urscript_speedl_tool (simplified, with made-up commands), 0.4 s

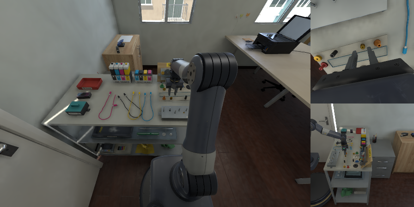R 124 531 540, 0 100 1, -100 0 -7, 32. Base. Head 0 50. Camera 594, 0 77 64, 100 0 0

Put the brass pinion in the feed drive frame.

speedl(in_tool([0.001, 0.003, 0.059, 0.00, 0.00, 0.00]), a=5)
rq_move(180)
set_base([0.000, 0.000, 0.000])
set_head([0.00, 0.00])
